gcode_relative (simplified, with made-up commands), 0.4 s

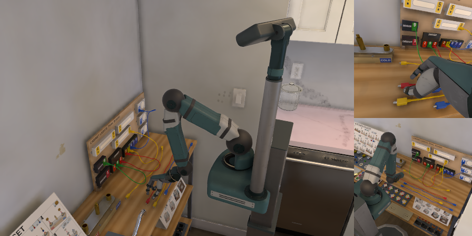R 446 126 892, 22 50 -84, 92 -39 1, 15, tips 15 25 125, 15 68 125, 7 44 74. Camera -151 1131 1940, 36 -81 -47, -91 -41 0

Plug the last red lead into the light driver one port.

G91 G1 X3.3 Y3.3 Z-5.3 A-0.1 B-0.1 C0.6 S15.7
